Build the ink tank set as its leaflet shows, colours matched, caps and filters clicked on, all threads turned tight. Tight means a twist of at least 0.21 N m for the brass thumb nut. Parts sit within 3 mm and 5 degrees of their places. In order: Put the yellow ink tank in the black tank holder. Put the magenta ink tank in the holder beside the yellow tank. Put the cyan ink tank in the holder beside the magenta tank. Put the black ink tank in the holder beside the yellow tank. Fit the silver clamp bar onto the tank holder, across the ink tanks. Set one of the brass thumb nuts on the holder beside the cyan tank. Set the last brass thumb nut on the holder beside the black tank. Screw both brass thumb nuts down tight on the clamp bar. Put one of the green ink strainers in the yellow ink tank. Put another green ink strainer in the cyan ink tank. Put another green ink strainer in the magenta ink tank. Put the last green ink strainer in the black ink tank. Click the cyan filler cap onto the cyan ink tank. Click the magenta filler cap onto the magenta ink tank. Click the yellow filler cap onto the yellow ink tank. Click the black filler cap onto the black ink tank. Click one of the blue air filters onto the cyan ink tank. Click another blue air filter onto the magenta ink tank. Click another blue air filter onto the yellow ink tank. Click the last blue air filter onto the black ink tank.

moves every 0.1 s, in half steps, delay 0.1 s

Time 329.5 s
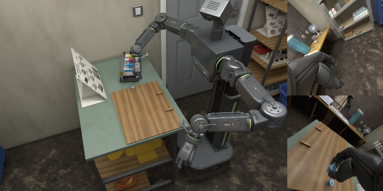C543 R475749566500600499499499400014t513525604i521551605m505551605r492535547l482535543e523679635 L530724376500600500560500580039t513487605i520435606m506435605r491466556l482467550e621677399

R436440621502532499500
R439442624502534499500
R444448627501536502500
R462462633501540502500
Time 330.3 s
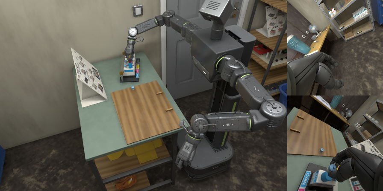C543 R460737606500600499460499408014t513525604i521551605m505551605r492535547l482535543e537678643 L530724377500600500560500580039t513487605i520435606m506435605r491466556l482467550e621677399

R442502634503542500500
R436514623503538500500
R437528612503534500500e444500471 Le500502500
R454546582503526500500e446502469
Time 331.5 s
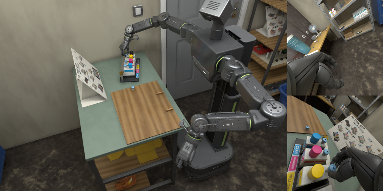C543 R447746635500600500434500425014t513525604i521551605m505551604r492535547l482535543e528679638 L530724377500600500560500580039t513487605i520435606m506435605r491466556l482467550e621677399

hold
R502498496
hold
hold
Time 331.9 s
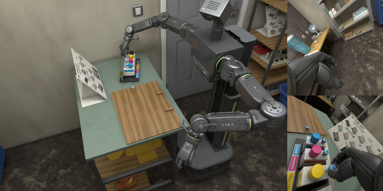C543 R446746635500600500434500425014t514525604i520552606m505551604r491536547l482535543e528679638 L530724377500600500560500580039t513487605i520435606m506435605r491466556l482467550e621677399

hold
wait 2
Rt501522491
hold
hold
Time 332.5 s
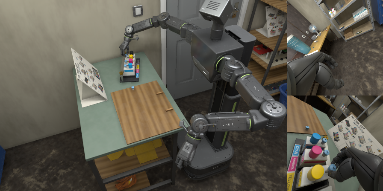C543 R446746635500600500434500425014t514525604i519552606m505551604r491536547l482535543e528679638 L530724377500600500560500580039t513487605i520435606m506435605r491466556l482467550e621677399

hold
R504498499
R504500499
R504506499
R503512500
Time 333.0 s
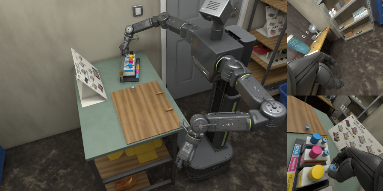C543 R447746634500600500434500425014t513525604i519552606m505551604r491536547l482535543e528679638 L530724377500600500560500580039t513487605i520435606m506435605r491466556l482467550e621677399

R503514500
R503512500
hold
hold
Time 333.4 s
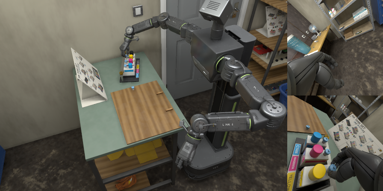C543 R447748634500600500434500425014t513525604i519552606m505551604r491536547l482535543e528680638 L530724377500600500560500580039t513487605i520435606m506435605r491466556l482467550e621677399

Rt501522492
hold
hold
R503504500
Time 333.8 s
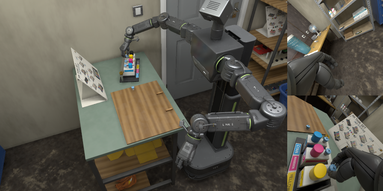C543 R447749634500600500434500425014t513525604i519552606m505551604r491536547l482535543e528680638 L530724377500600500560500580039t513487605i520435606m506435605r491466556l482467550e621677399

R503512500
R503516500
R501518502
R501518502
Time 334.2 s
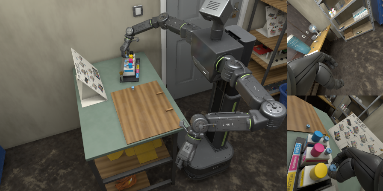C543 R447750634500600500434500425014t512525604i519552606m505551604r491536547l482535543e528680638 L530724377500600500560500580039t513487605i520435606m506435605r491466556l482467550e621677399

R503518500
R503520500
R501516502
R501508502
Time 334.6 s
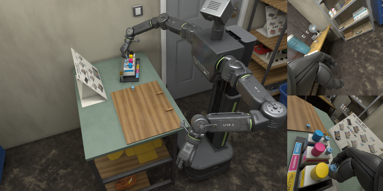C543 R447751634499600500433499425014t512525604i519551605m504551604r491536547l482535543e527681637 L531724376500600500560500580039t513487605i520435606m506435605r491466556l482467550e621677399

R501500502t503523491i499488495m500491496
R501492502
R501486502
R503484500
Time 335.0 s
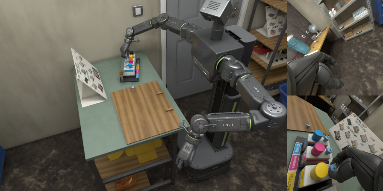C543 R447751634500600500434500425014t512525604i521551605m504551604r491536547l482535543e527681637 L530724376500600500560500580039t513487605i520435606m506435605r491466556l482467550e621677399

R503486500500500500500
hold
hold
hold
Rt501512497i498494498m500494498
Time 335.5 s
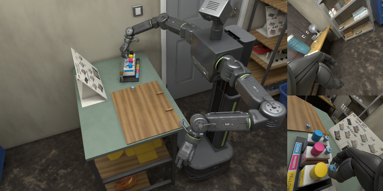C543 R447750635500600500434500425014t512525604i521551605m504551605r491536547l482535543e528680638 L530723377500600500560500580039t513487605i520435606m506435605r491466556l482467550e621677399

R504490499t500501500i499500500m500499500
Rt500499500i500501500m500501500
R504492499t500499500i500501500m500502500
R504490499t500498499i500501499m500502499
R503480497t500497500i500502500m500502500
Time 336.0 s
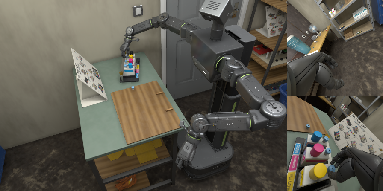C543 R447749635500600500434500425018t512523604i521553605m504553605r491536547l482535543e528680638 L530724377500600500560500580039t513487605i520435606m506435605r491466556l482467550e621677399

R504460483500502500500t500492500i500509500m500508500r500499503l500498502
R508444462500504500500t500489500i500514500m500513500l500499502
R517448423500508500500i499511500m501511500r500498506l500498504
R523464387500512500500r500500504l500500503
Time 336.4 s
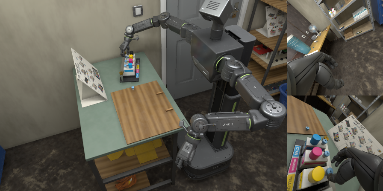C543 R447745633500600500433500426033t512516604i521561605m504561605r491535549l482534544e530679639 L530724377500600500560500580039t513487605i520435606m506435605r491466556l482467550e621677399

R528482362500514500500r500500503l500500502
R530492348498514501500m500501500r500500502l501500501
R530496345498516501500l501500501
R531500344497516500500r500500502l500500501
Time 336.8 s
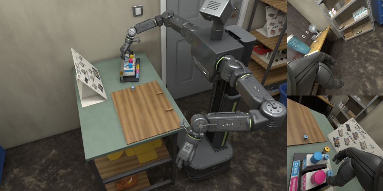C543 R451740614500600501428501430044t512511604i520567605m505567605r491535553l482534548e536678643 L530724377500600500560500580039t513487605i520435606m506435605r491466556l482467550e621677399

R530514345497516500500l500500501
R526532350497514500500r500500501l500500501
R523558361498514501500r500499501
R521578368498514501500e431508458
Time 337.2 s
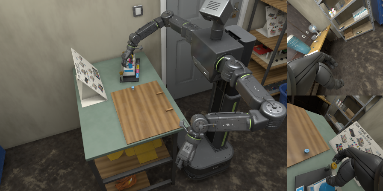C543 R455742591501600501423501437044t512511604i520567605m505568605r491534555l482533549e534678641 L530724377500600500560500580039t513487605i520435606m506435605r491466556l482467550e621677399

R524592379497512500500e427512449
R526594387496512501500
R525586409
R523576431498506501500
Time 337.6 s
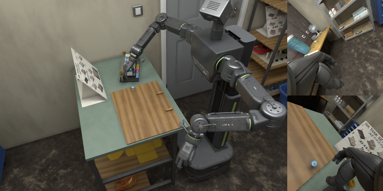C543 R457755572501600501418501442044t512511604i520567605m505568605r491534556l482534549e523680635 L530724376500600500560500580039t513487605i520435606m506435605r491466556l482467550e621677399

R517552458498504501500
hold
hold
hold
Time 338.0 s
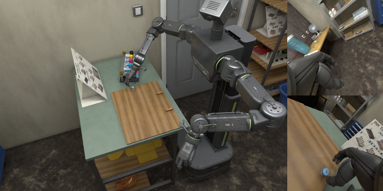C543 R460765563500600500417500445044t512511604i520567605m505568605r491534556l482534549e517684629 L530724376500600500560500580039t513487605i520435606m506435605r491466556l482467550e621677399

hold
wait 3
R501500504
R499500506
hold
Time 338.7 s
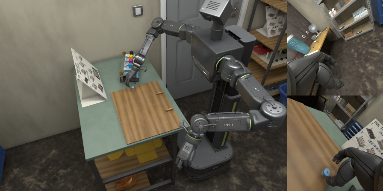C543 R460765562500600500417500445044t512511604i520567605m505568605r491534556l482534549e517684629 L530724376500600500560500580039t513487605i520435606m506435605r491466556l482467550e621677399

R501500504
hold
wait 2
R506516501t500505501i500495500m500495500l501499501
R508532501
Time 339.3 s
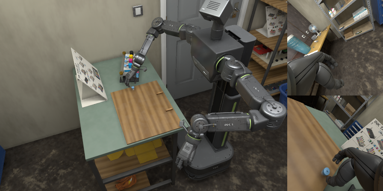C543 R460765563500600500417500445044t512511604i520567605m505568605r491534556l482534549e517684629 L530724376500600500560500580039t513487605i520435606m506435605r491466556l482467550e621677399

R508544501t500505500i500495500m500495500
R506540501t500505500i500495500m500495500
R506528501t500504500i500495500m500495500
R503514500t500504500i500495500m500495500
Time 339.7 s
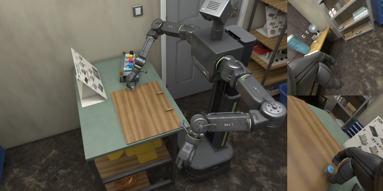C543 R461771563500600500417500445032t512517604i520561605m505562605r491533556l482533550e517687628 L530724376500600500560500580039t513487605i520435606m506435605r491466556l482467550e621677399

Rt500504500i500495500m500495500
Rt500505500i500495500m500495500
Rt500505500i500495500m500495500
Rt500505500i500495500m500495500
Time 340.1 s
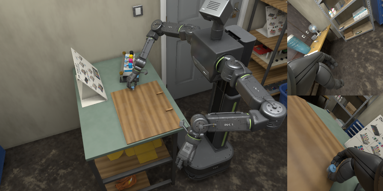C543 R461773563500600500417500445021t512521605i520555605m505555605r491533556l482533550e516688628 L530724376500600500560500580039t513487605i520435606m506435605r491466556l482467550e621677399

Rt501500500i500498500m500495500
Rt501506498i499497499m500498499
Rt501516495i498493497m500495497r500500498l500500498
Rt501520494i498492497m500494497
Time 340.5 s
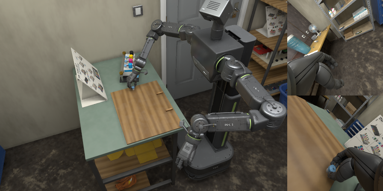C543 R461772563500600500417500445017t513522605i520552606m505551606r491533556l482533550e516688628 L530724376500600500560500580039t513487605i520435606m506435605r491466556l482467550e621677399

Rt501517495i499492497m500493497r500500497l501500498
Rt502517495i499491497l501500498
R501496502t502518494m499492496r500500498
R501480504500502500500r500500498l500500498
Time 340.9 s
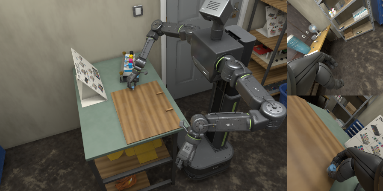C543 R461773563500600500417500445015t512525604i520552605m506552605r492533553l483533548e516688628 L530724376500600500560500580039t513487605i520435606m506435605r491466556l482467550e621677399

R499458511500506500500
R490432532500516500500r500500498l500500498
R482414554500526500500
R479404578500538500500r500500498l500501498
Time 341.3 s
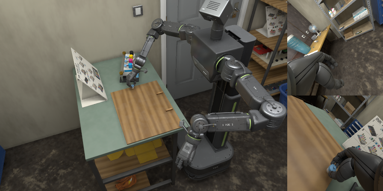C543 R461768564500600500415500447015t512525604i520552605m505552605r492533551l482533546e518686630 L530724376500600500560500580039t513487605i520435606m506435605r491466556l482467550e621677399

R480400592500546500500t502520493i498489496m500492496r500501498
R485400601500552500500t502522492i498488496m500490496
R490400604500554500500t503523491r500501499l500501499
R493404604502554499500r500501499
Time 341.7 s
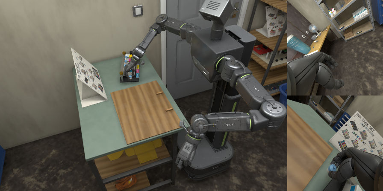C543 R457753577500600499406500467014t512525604i520552605m505552605r492534549l482534544e526681637 L530724376500600500560500580039t513487605i520435606m506435605r491466556l482467550e621677399

R493414604502554499500
R493434604502554499500r500501499
R489456605500554500500
R487476607500554500500
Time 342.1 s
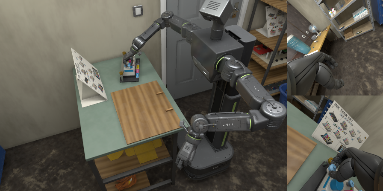C543 R456740593500600500400500495014t512526604i520552605m505552605r492535548l482535543e535678642 L530724376500600500560500580039t513487605i520435606m506435605r491466556l482467550e621677399

R486488605500554500500
R486496605502554499500
R485498604502554499500t502522492i498487495m500489495r499501499l500501500
R485500604503554500500
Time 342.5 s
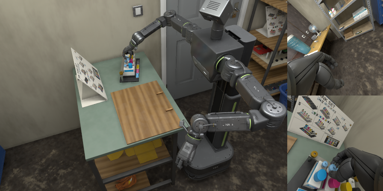C543 R454737609500600499403501523014t512526604i520552605m505552605r492535547l482535543e539678644 L530724377500600500560500580039t513487605i520435606m506435605r491466556l482467550e621677399

R486500605501554502500
R486500605501554502500
R486498605501554502500
R485498604502554499500
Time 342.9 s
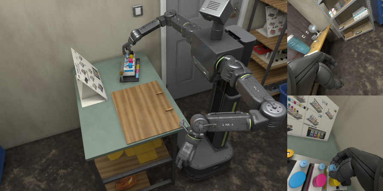C543 R451737624500600499413501550014t512525604i521552605m506552605r491536547l481536543e540678644 L530724376500600500560500580039t513487605i520435606m506435605r491466556l482467550e621677399

R485500604502554499500
R485510601502554499500
R487524594503550500500
R490542573501538502500
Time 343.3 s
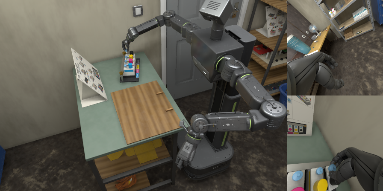C543 R448737640501600499431501572014t512525604i521552605m506552605r491536547l481536543e537678643 L530724377500600500560500580039t513487605i520435606m506435605r491466556l482467550e621677399

R494556546501524502500t504523491
R499548524501512502500
R501530510e485500492 Le497502500
hold
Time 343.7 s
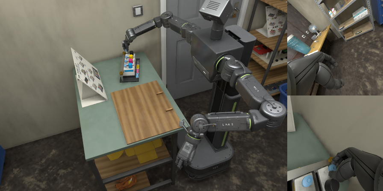C543 R447744650500600499444501583014t512525604i521552605m506552605r491536547l481536543e533679641 L530724377500600500560500580039t513487605i520435606m506435605r491466556l482467550e621677399

hold
hold
hold
hold
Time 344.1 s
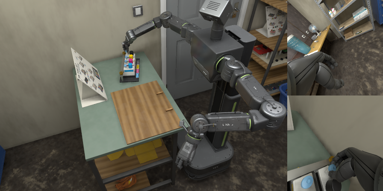C543 R447746650500600500445500583014t512525604i521552605m506552605r491536547l481536543e532679641 L530724377500600500560500580039t513487605i520435606m506435605r491466556l482467550e621677399

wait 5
R503500497
hold
R505506496
R503510497
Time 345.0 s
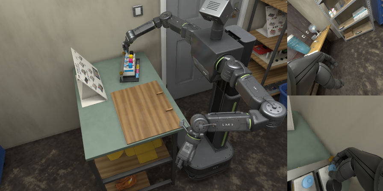C543 R447746650500600500444500583014t512525604i521552605m506552605r491536547l481536543e532679641 L530724377500600500560500580039t513487605i520435606m506435605r491466556l482467550e621677399

R502514499
R502512499
R503508500
hold
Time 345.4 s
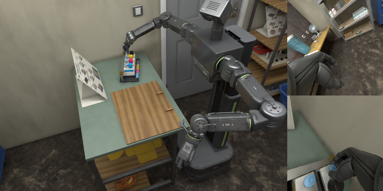C543 R447748650500600500445500583014t512525604i521552605m506552605r491536547l481536543e532679640 L530724377500600500560500580039t513487605i520435606m506435605r491466556l482467550e621677399

hold
hold
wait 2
Rt505523491
R502498499
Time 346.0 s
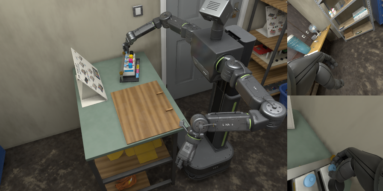C543 R447748650500600500444500583014t512525604i521552605m506552605r491536547l481536543e532679640 L530724377500600500560500580039t513487605i520435606m506435605r491466556l482467550e621677399

hold
hold
R503504497
R503510497
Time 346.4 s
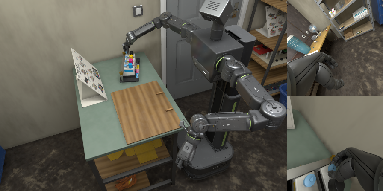C543 R447748650500600500445500583014t514525604i521552605m506551605r491536547l481536543e532679640 L530724377500600500560500580039t513487605i520435606m506435605r491466556l482467550e621677399

R503516497
R502518499
R502518499t502522491
R502520499
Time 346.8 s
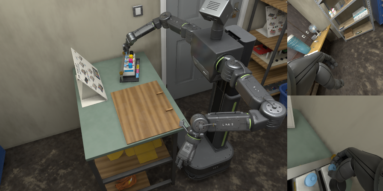C543 R447750650500600500444500583014t514525604i521552605m505551605r491536547l481536543e531680640 L530724377500600500560500580039t513487605i520435606m506435605r491466556l482467550e621677399

hold
hold
R503508500
R503500500
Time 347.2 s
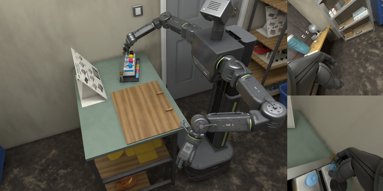C543 R447751649499600500445500583014t514526604i521552605m505552604r491536547l481536543e531680640 L530724376500600500560500580039t513487605i520435606m506435605r491466556l482467550e621677399

R503492500
R502486499
R502484499
R502486499
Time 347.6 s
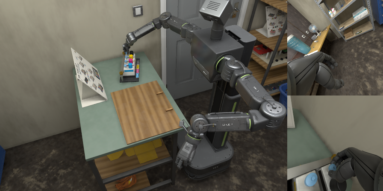C543 R447750650500600500444500583014t514526604i521552605m505552605r491536547l481536543e531680640 L530724377500600500560500580039t513487605i520435606m506435605r491466556l482467550e621677399

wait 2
Rt501517494i497491497m499492496
R502490499t500506499i499497500m500497499
Rt500499500i500501500m500501500
R503490497
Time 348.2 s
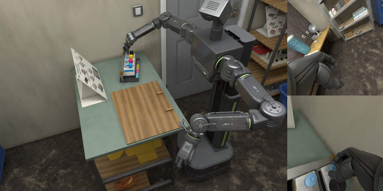C543 R447750650500600500444501583015t513525604i521553606m505552605r491536547l481536543e532680640 L530723377500600500560500580039t513487605i520435606m506435605r491466556l482467550e621677399

R503486497t501499499i501502499m500502499
R504478499t500498500i500502500m500502500
R514458504t500494500i500506500m500506500r500499501l500499501
R532438510t500490500i499511500m500511500l501498504
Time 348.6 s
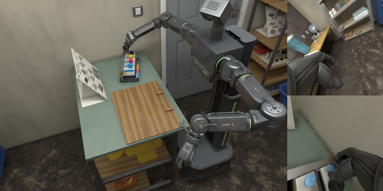C543 R447748649500600500444500583019t514523604i522555605m505555605r491536547l481536543e532679641 L530724376500600500560500580039t513487605i520435606m506435605r491466556l482467550e621677399

R566434520500502500500t500486500i499515500m500515500r500499505l500499503
R601442533t499484501i499516500m500516500r500499504l501499504
R625452541l500499503
R636458545r501499503l501499503e640510537
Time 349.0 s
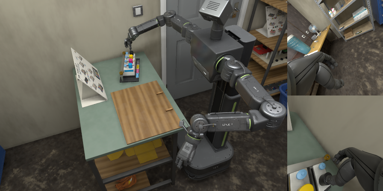C543 R454739652500600500445500583049t513509604i520570605m505570606r491534551l482534546e542678645 L530724377500600500560500580039t513487605i520435606m506435605r491466556l482467550e621677399

R641460544e645510527
R642462543r500500502e645492517
R644462544r500500502l500500501e643464506 Le497494500
R644462544499502498500e637448495
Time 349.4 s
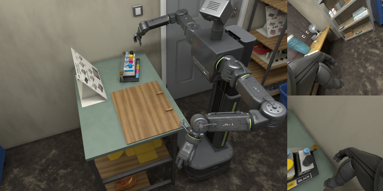C543 R475733658499600500445500584061t512502605i520576605m505576605r492533554l482533549e563679650 L530724377500600500560500580039t513487605i520435606m506435605r491466556l482467550e621677399

R641460544e636452485
R635460544e631464477
R617466538e618474472
R597472532e592484473
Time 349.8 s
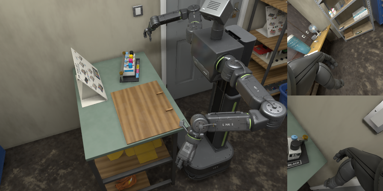C543 R496727665499600500446500584061t512502605i520576605m505576605r492533555l482533550e585673649 L530724377500600500560500580039t513487605i520435606m506435605r491466556l482467550e621677399

R563484520
R536490512
hold
hold
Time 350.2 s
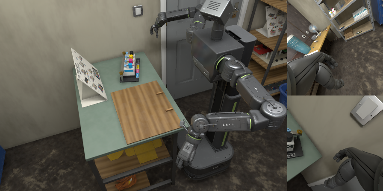C543 R508723669499600500446500584061t512502605i520576605m505576605r492533555l482533550e597671646 L530724377500600500560500580039t513487605i520435606m506435605r491466556l482467550e621677399

hold
hold
hold
hold
